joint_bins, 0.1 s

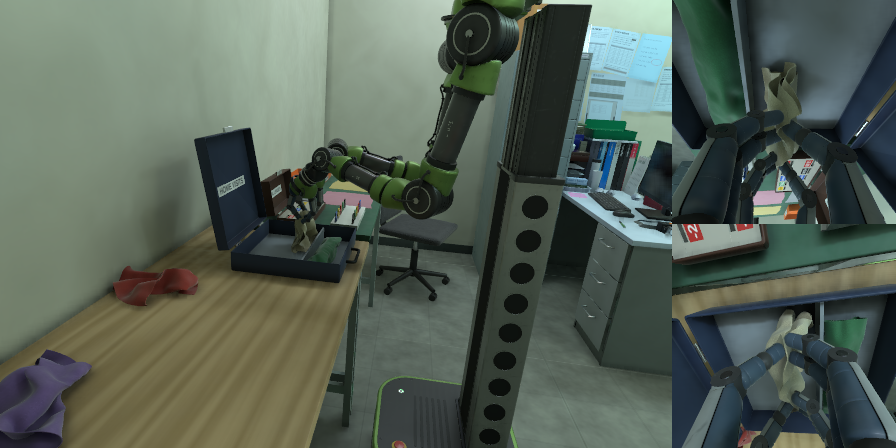R joints -10 -1 107 -8 -61 -165, 540 -149 937, 10 5 -99, -99 5 -10, 0, tips 0 -7 144, 12 9 146, -12 11 147. L joints -31 7 96 -13 -57 -141, 540 -62 938, 10 -27 -96, 99 0 10, 0, tips 0 6 144, 12 -9 143, -12 -7 145. Torso joints 727. Base. Camera 220 1230 1356, 15 -94 -31, -98 -17 5

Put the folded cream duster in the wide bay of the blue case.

128 129 127 128 129 128 0 128 128 128 128 128 128 128 128 128 128 129 126 128 129 128 0 128 128 128 128 128 128 128 128 128 128 128 128 128
